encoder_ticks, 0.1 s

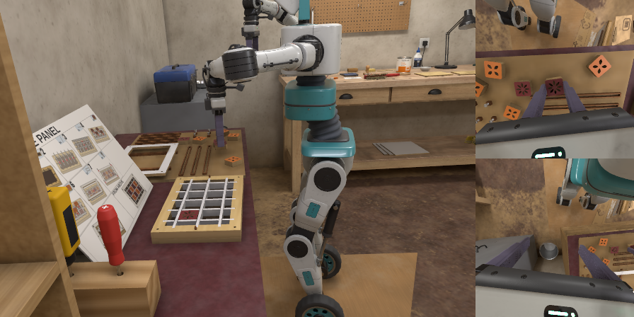R joints 135 54 -100 124 -54 98 -110, 310 -208 281, 0 0 -100, 0 100 0, 128. L joints 92 64 -100 128 86 -83 84, 351 253 54, 0 0 -100, -34 94 0, 43. Torso joints 386. Base. Camera -19 1447 450, 23 -91 -35, -97 -23 -5
3582,2662,910,3455,1439,3160,796,128,3094,2780,909,3505,3022,1107,3004,43,386,0,0,2048

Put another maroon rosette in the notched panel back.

3583,2661,911,3456,1439,3160,797,128,3119,2856,931,3511,3054,1078,2929,34,386,0,0,2048
